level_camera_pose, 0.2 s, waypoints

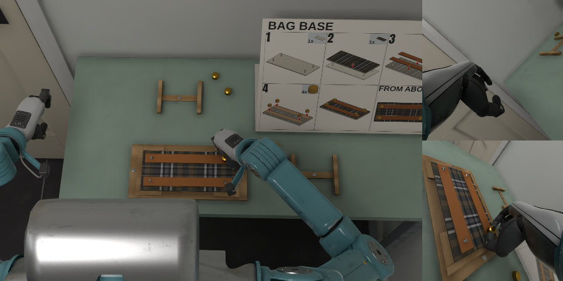R 29 1287 498, 0 100 0, -56 0 83, 4, tips 18 33 107, 19 60 109, 6 44 70. L -382 1192 567, 8 91 41, -18 42 -89, 19, tips 17 -23 106, 17 -70 108, 6 -43 74. Base. Camera 1310, -1 92 39, 100 1 0
R507822375500600500444500583004t500500500i500500500m500500500 L405798392508591541482542411019t500500500i500500500m500500500 B500500500

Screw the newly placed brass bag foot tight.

R507822374499600501445499583009t497497499i503504499m500500499 L405798392509591541482542411019i500500499 B500499500
